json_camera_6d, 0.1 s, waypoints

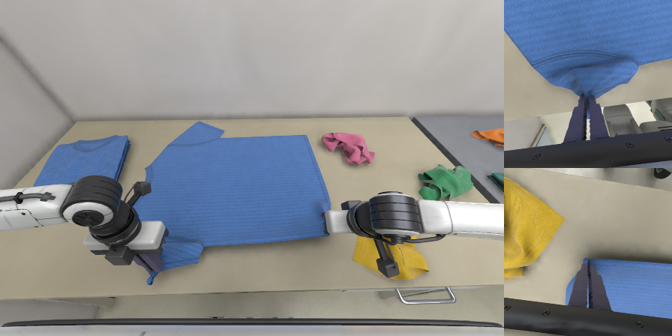R 227 172 539, -1 37 93, -100 1 -1, 4. L -241 241 457, 0 74 67, 100 -1 1, 6. Base. Head 0 50. Camera 1367, 0 -64 -77
{"right": {"position": [0.227, 0.172, 0.539], "rotation": [0.017, 0.928, -0.371, -1.000, 0.013, -0.012], "gripper": 0.004}, "left": {"position": [-0.241, 0.241, 0.457], "rotation": [-0.016, -0.672, 0.741, 1.000, -0.007, 0.015], "gripper": 0.006}, "base": [0.000, 0.000, 0.000], "head": [0.001, 0.873]}

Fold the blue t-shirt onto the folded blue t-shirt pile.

{"right": {"position": [0.226, 0.159, 0.537], "rotation": [0.017, 0.930, -0.368, -1.000, 0.015, -0.011], "gripper": 0.001}, "left": {"position": [-0.238, 0.213, 0.452], "rotation": [-0.019, -0.673, 0.739, 1.000, -0.011, 0.016], "gripper": 0.008}, "base": [0.000, 0.000, 0.000], "head": [-0.004, 0.872]}
